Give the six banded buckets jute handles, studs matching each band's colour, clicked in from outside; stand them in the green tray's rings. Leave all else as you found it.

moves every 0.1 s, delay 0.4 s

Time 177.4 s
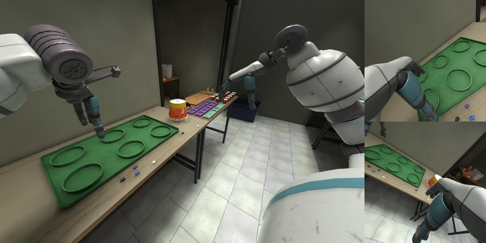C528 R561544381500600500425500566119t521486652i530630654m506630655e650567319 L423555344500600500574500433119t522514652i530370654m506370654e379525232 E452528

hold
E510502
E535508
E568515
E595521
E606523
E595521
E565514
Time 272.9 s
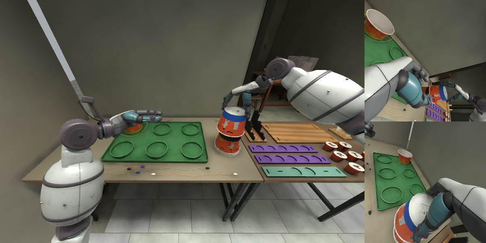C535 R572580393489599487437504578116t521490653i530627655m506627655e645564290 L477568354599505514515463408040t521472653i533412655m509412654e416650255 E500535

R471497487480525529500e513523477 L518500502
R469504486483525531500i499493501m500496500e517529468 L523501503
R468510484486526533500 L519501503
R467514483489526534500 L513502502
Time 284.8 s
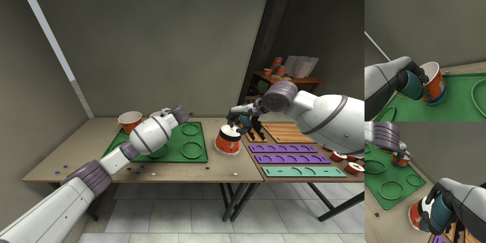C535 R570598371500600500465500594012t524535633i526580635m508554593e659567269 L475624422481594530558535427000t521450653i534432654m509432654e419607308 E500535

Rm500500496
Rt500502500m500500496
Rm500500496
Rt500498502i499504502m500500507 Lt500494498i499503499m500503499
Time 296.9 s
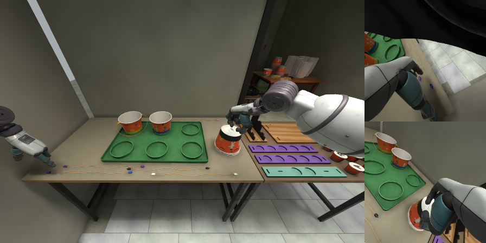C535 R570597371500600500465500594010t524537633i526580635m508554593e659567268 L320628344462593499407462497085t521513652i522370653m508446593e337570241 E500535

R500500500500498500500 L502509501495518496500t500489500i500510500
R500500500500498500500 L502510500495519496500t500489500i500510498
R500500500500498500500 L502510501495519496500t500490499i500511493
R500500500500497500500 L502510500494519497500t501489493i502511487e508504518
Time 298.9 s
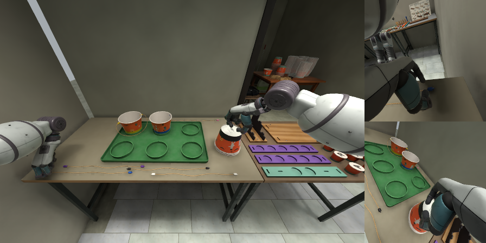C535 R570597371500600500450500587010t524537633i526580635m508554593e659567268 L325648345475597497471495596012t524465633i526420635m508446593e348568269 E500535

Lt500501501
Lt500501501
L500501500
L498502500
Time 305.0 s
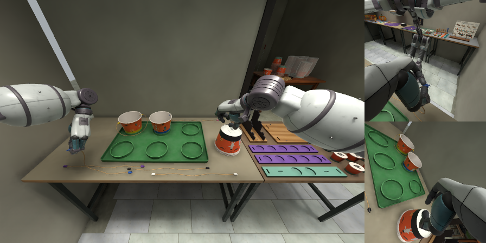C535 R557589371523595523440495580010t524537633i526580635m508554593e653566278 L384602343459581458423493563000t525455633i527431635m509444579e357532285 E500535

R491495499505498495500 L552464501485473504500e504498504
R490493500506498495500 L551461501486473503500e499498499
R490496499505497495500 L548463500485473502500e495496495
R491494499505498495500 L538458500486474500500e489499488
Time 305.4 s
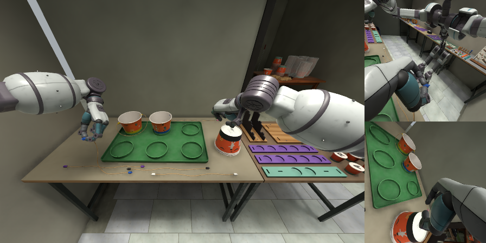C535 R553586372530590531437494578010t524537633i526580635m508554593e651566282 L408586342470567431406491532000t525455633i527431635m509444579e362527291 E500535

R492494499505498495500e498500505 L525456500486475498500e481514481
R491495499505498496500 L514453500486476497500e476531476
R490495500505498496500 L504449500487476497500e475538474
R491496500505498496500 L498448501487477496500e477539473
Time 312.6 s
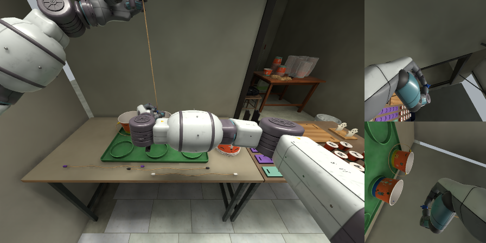C535 R472580388548526584415488552000t524542633i527572636m508554593e581570326 L472472385594474476472488405000t525456633i528431636m509444579e364553294 E500535

Rt501508496
Rt501509496i501492496m500500496
Rm500500496
Rt501508497m500500496
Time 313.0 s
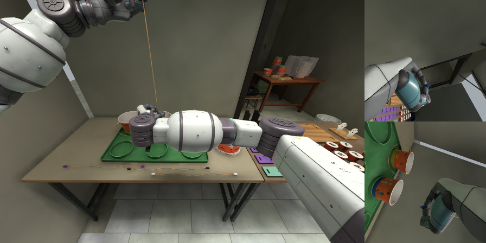C535 R472580388548526584415488552000t524543633i527570635m508554590e581570326 L472472385594474476472488405000t525456633i528431636m509444579e364553294 E500535

Rm500500496
R500500500500500501500m500500496 L500501501
R501499500499500502500 L499508503500499502500
R503499500497501503500m500500497 L498518508501497504500
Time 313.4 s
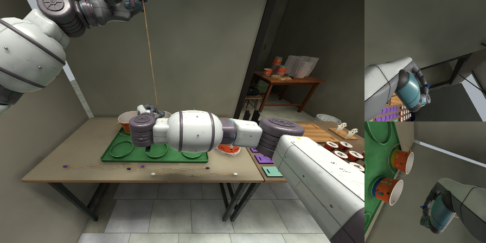C535 R472580388548526584415488552000t524544632i527569635m509554586e581570326 L472472385594474476472488405000t525456633i528431636m509444579e364553294 E500535

R506502501493503505500 L497531515502494508500
R509507502489504507500m500501498 L495542522503491512500
R512514503486505510500 L494548527503489515500e491493491
R513518504485506512500m500502498 L494551528503487517500t501494497i500505497e490488490
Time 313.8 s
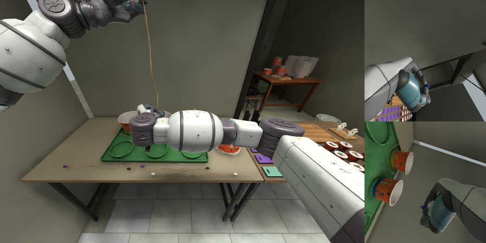C535 R472580388548529583416487553000t524544632i527569635m509554582e581571326 L471476387595477478475488404000t525456633i528431636m509444579e364554293 E500535

R514518505485506512500 L494553525503487519500i501506497e490487490
R514516507485506512500 L494556522502486519500t502493497i501507496e490487490
R514515510485506513500 L494557517500486519500t502492497e489486488
R514515513486506514500 L494558512500486519500t502491496i502508495e489487487
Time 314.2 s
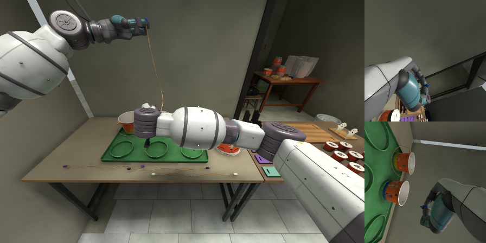C535 R477586388548550572422487561000t524544632i527569635m509555579e584576324 L469496398600498492492488401000t525456633i527431636m509444579e361552290 E500535

R515515516486505515500 L495559505499486519500e490488488
R516516520486506515500 L496560499498486519500
R516516523486506515500e509510494 L497559493498486520500
R515516526487506515500 L496559489497486520500
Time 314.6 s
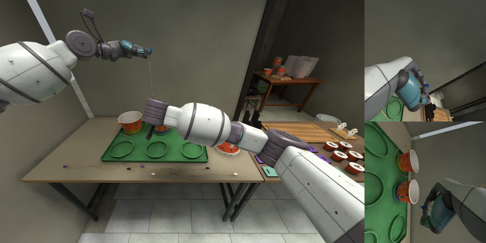C535 R483594392542573555430487571000t524544632i527569635m509556578e587582321 L467522407596525512514491401000t525455633i527431635m509444579e356548285 E500535

R516516528488506516500 L497558484496486519500
R516516529489505516500 L498558480495486518500e500506500
R517514531490505516500 L498558477494486518500e502505503
R516514531490506516500 L498557477493487518500e506506508
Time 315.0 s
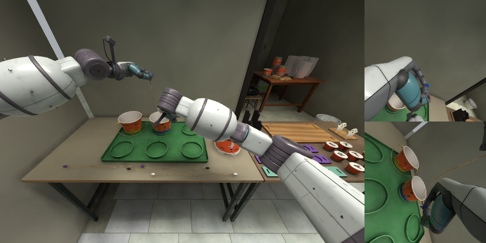C535 R489601400528590534440489579000t524544632i527569635m509556578e590586318 L464549405582550529536494407000t526455633i528431635m509444579e353547281 E500535

R516512529490506516500 L499558480492487517500e511508514
R516511527490505517500 L499559484492487517500e517510520
R517513525491506517500 L498561491491486518500e524512527
R517517522491506518500 L499563498489486518500e529513532
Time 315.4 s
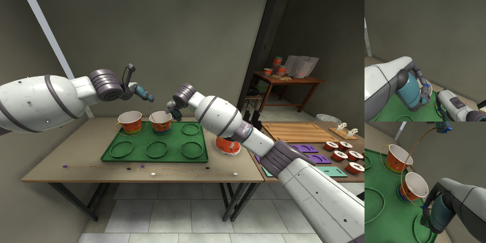C535 R494608413508598517449490586000t524544632i527569635m509556578e591591316 L462574396559571538555499417000t526455633i528431635m509444579e354550282 E500535

R516521518492506517500 L500561503489487516500e534514534
R515523516493506516500 L499557504489487515500e535515532
R511518512495504513500 L499543503491490512500e530513525
R508513507497503508500 L500528502494493508500e520508516
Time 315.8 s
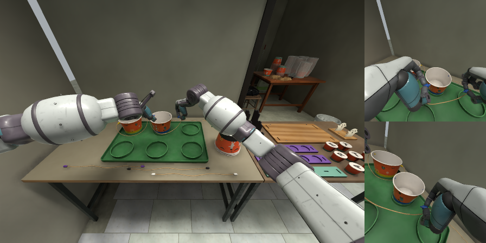C535 R500614423483599502459491591000t524544632i527569635m509556578e591594315 L460601392533586538570505429000t526455633i528431635m509444579e363555292 E500535

R503506503499502504500 L500513500
Lt500493497i500507496
R499499499501500500500 L500501499499500501500t500496498i500505498
L500501500i500504498
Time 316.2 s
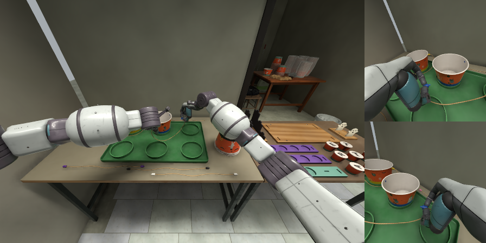C535 R505621427465594495467493594000t524544632i527569635m509556578e591600311 L458620393513594531579509439000t526455633i528431635m509444579e374560302 E500535

hold
hold
hold
hold
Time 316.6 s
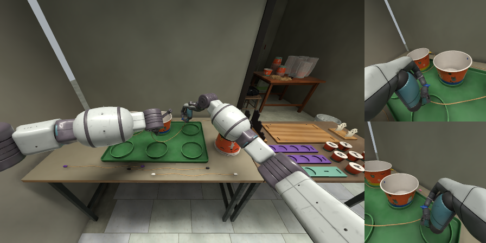C535 R505622428464593495467492594000t524544632i527569635m509556578e591600311 L458621393511595530579509440000t525456633i527431636m509444579e375560303 E500535

hold
hold
hold
hold
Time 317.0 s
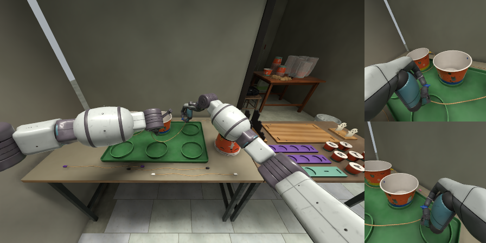C535 R505622428464593495467492594000t524544632i527569635m509556578e591600311 L458621393511595529579509440000t525456633i527431636m509444579e375560303 E500535

R497500505 L497500505500501500500
R493501510 L493501511
R487503518500500499500 L487503519500502501500
R484505524500501499500 L482505525499503502500
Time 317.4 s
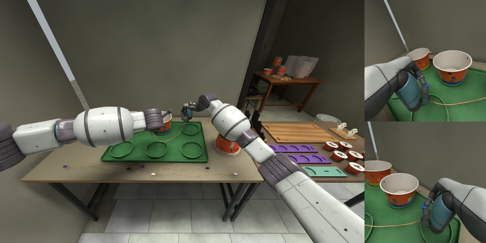C535 R505622428464593495467492594000t524544632i527569635m509556578e591600311 L458621393511595529579509440000t525456633i527431636m509444579e375560303 E500535

R481504528500501499500 L480504529499504502500e498496499
R481504529500501499500 L480504530500504501500t501495498i501505497e499495500
R481503527 L481502528t501494498i501506497e499497500
R482503525 L481502526501501500500t501493497i501507496
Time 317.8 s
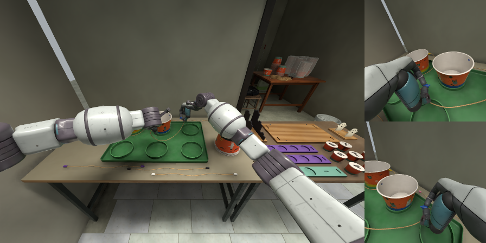C535 R500623435464593495468492594000t524544632i527569635m509556578e583597316 L453622400511595528577510437000t525456633i527431636m509444579e374560303 E500535

R483502524501501499500 L483501524t501492497
R484500522 L485501521t501491496i502508495
R488501516 L488501515
R492501510 L492501510i502509495
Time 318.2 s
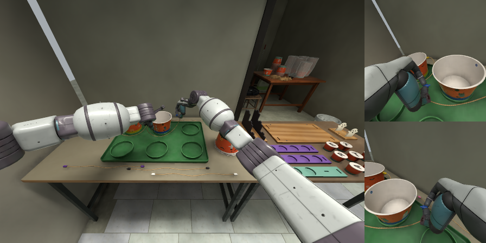C535 R492624446465593495468493595000t524544632i527569635m509556578e567589322 L445623412510596527575511435000t525456633i527431635m509444579e374559303 E500535

R497500505 L497500505t501492497i501508496
Lt500495498i500505497
Lt500496499i500504498
hold
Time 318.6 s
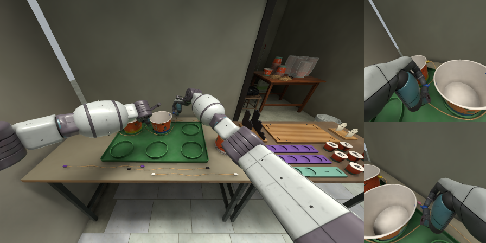C535 R487625453465594495469493595000t524544632i527569635m509556578e555580326 L440624419511596528575511434000t525455633i528431635m509444579e375560303 E500535

Rt502509496i501493497
hold
hold
L500500500
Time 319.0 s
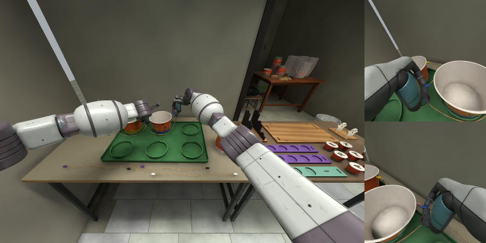C535 R486625454465594496469493595000t524544632i527569635m509556578e555580326 L440624420510595528575511435000t525456634i527431636m509444579e375560303 E500535

hold
hold
hold
hold
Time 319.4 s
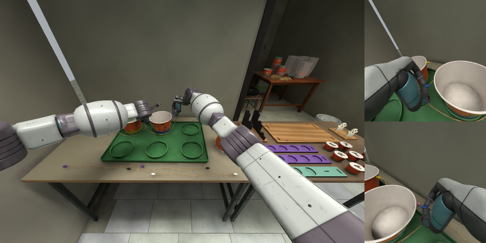C535 R487625454465594496469493595000t525544632i527570635m509556578e555580326 L440624420511595528575511435000t525456634i527431636m509444579e375560303 E500535

R497502499 L502502502
R494505498501499500500 L505503504500499500500e506497505
R492506497 L507504505e509499507
R493506497501499500500 L507503505500499500500
R493504496501500500500 L506503504
R494502496 L505501504
R497500498
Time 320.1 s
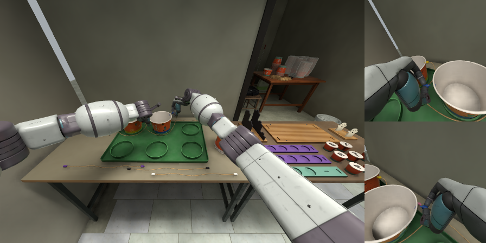C535 R485626453466594496468492594000t525544632i527570635m509556578e554581325 L441625421510595528575511435000t525456634i527431636m509444579e377559305 E500535

R499501499 L501501500
R499502499 L501502500t501495497i501506497
L501502500t501494497
R499501500 Lt501493496i501507496
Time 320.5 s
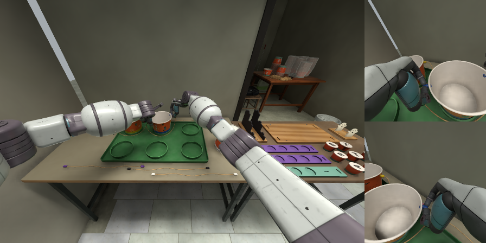C535 R482627452466594497468491594000t524544632i527570635m509556578e555584325 L443626423510595528576511436000t525456634i527431636m509444579e379560306 E500535

Lt502492497i502508496
Lt502491496i502509495
hold
hold
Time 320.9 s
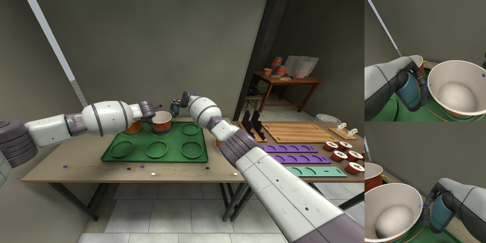C535 R482628452465594497468491594000t524544632i527570635m509556578e554584325 L443626423510595528576511436000t524455633i527431636m509444579e379561306 E500535

R499500499t502513494i502487493m500500501 L501501501t502486493i503514492m500500501
R498500499t503518491i504482490 L502501502t503481489i504519488
R497501499t503518490i504482489 Lt503480489i502520487
R496501498t504519490i504481489 L504501502t505479488m500500499
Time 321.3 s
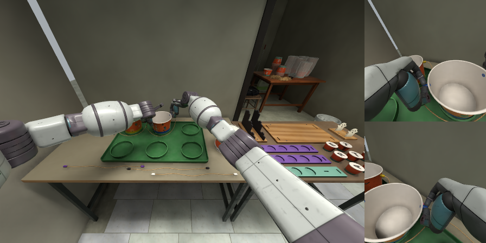C535 R482628452465594497468491594000t524544632i527570635m509556578e554584325 L443626423510595528576511436000t525455633i528431636m509444579e379561306 E500535

R493502495 L507502504t506480489
R490503492m500500499 L511502507i504519488
R490504493 L511502506
L508502504t504480489
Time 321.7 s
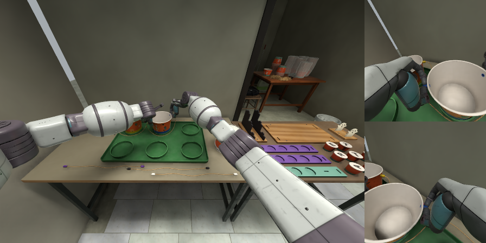C535 R482628452465594497468491594000t524545632i527569635m509556579e554584324 L443627423510595528576511436000t523454633i528432635m509444580e380561307 E500535

R493503497t504518491
hold
hold
hold
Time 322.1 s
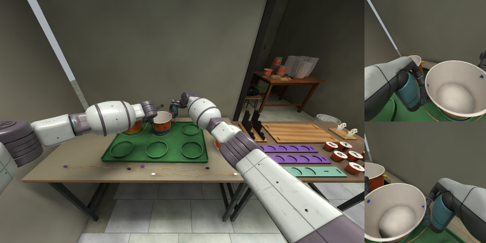C535 R481628450465594497469491595000t523546632i527569635m509556578e555586324 L445627425510595528576511436000t522454633i528431636m509444579e382562308 E500535

hold
hold
hold
R495503499t505513493i503485492 L504501501t504485492i503515491
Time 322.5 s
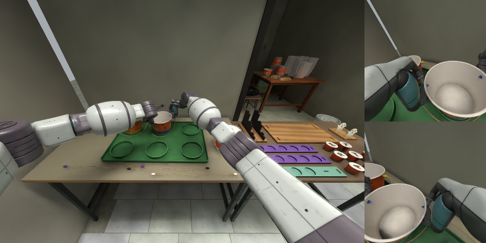C535 R481628450465594497468491594000t521546632i527569635m509556578e555586324 L445627425510595529576511436000t522454633i528431636m509444579e382562308 E500535

R496502499t502505498i501495498 L502501500t501495498i501506498
R498501500t500499500i500500501 L501500500t500501500i501500500
R500501501i500501500 L499500499i500499500
Rt500499500 L499500499t500501500
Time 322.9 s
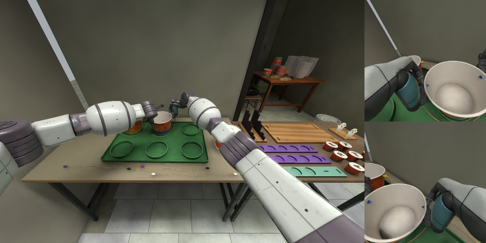C535 R480628450465594497468491594000t521546632i527569635m509556578e555586324 L445627425511595529576511436000t522454633i527431636m509444579e382562308 E500535

R501501501i500501499 L498500499i500499500
R504500503t500497500i499503500 L496499498t500503500i499497500
R506498505t501493501i499508500m500499504 L494497496t501508500i499491499m500501504e494493497
R507490505t503490501i499510500m500498508 L493490495t502510500i499490499m500502508e492491496
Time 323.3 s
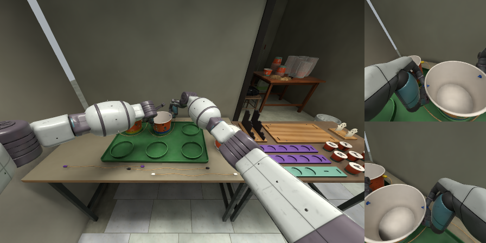C535 R480628450465594497468491594000t521544632i527571635m509556578e555585324 L445627424511595528576511436000t522456633i527430636m509444579e381562308 E500535

R508479504t502494501i499506500m500499510 L494479494t502506500i499493499m500502509e491490495
R509464500t502498500m500499509 L497465492t501501500i499498500m500501509e492486496
R509454496t501501500m500500507 L501455491m500500507e493480497
R507456495 L504455491i500501500e495481498
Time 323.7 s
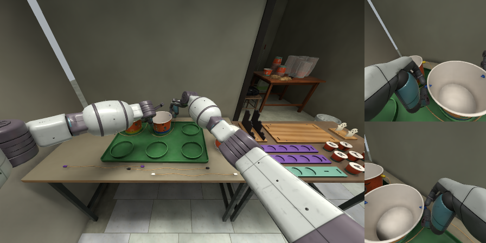C535 R482626452465594497468491594007t522538633i526578635m509555582e555583325 L443625422510595528576511436008t523462633i526422635m509445582e379559306 E500535

R506465496 L503464493m500499502e497485499
R502480498 L501481497t501500500e499491500
L500495500
R500501501
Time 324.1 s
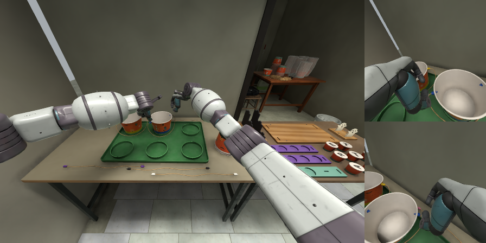C535 R486610451466594497468491594010t524536633i526580635m509554592e560579326 L443608419510595529576511436010t523464633i526420635m509446592e375553305 E500535

hold
Lm500500501
hold
R500500499
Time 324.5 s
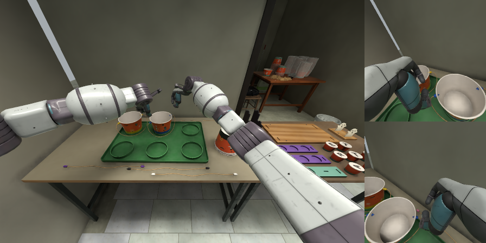C535 R487605451466594497468491594010t524537633i526580635m509554592e562577327 L443603418510595528576511436010t524463633i526420635m509446592e375550304 E500535

L501500500
hold
hold
hold
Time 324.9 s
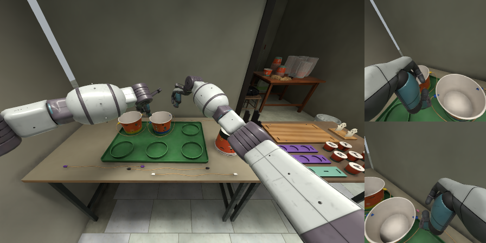C535 R487604451465594497468491594010t524537633i526580635m509554592e562577327 L443603418510595528576511436010t524463633i526420635m509446593e375550304 E500535

B500498500
B500492499
R501500500 B500484498
B499476498
B499471497
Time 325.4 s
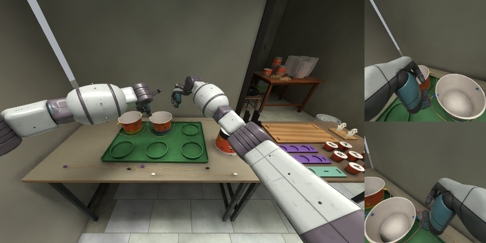C535 R487605450466594497468491594010t524537633i526580635m509554592e562577327 L444603418510595528576511436010t524463633i526420635m509446593e376550304 E500535

B500469497
B500472497
B500477498
L497501500 B499485498
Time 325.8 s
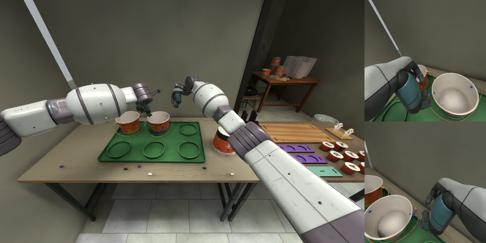C535 R487605450466594497468491594010t524537633i526580635m509554592e564577326 L444603418511595528576511436010t524463633i526420635m509446593e378550304 E500535

B500493499
hold
hold
hold
